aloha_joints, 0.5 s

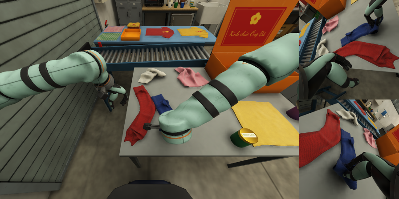R joints 126 42 -112 135 -139 88 -62, 398 -79 46, -13 4 -99, 93 -35 -13, 1, tips 13 33 105, 18 47 106, 0 46 105. L joints 87 65 -58 117 115 -97 56, 475 140 121, -24 24 -94, -66 67 34, 36, tips 13 -15 105, 18 -63 105, 4 -64 105. Torso joints 150. Base. Head 0 36. Camera 212 1 475, 64 0 -77, 0 -100 0
[1.512, 1.128, -1.020, 2.034, 2.011, -1.688, 0.971, 0.44, 0.013, -0.015, 0.105, 0.018, -0.063, 0.105, 0.004, -0.064, 0.105, 2.193, 0.734, -1.962, 2.356, -2.426, 1.544, -1.089, 0.01, 0.013, 0.033, 0.105, 0.018, 0.047, 0.106, 0.000, 0.046, 0.105, 0.150, 0.000, 0.000, 0.000, 0.001, 0.621]

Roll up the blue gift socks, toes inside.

[1.509, 1.126, -1.021, 2.032, 2.008, -1.686, 0.969, 0.45, 0.013, -0.015, 0.104, 0.018, -0.064, 0.105, 0.003, -0.064, 0.105, 2.091, 0.946, -1.858, 2.185, -2.046, 1.326, -1.580, 0.00, 0.019, 0.072, 0.079, 0.016, 0.021, 0.090, 0.004, 0.033, 0.098, 0.151, 0.000, 0.000, 0.000, 0.001, 0.621]
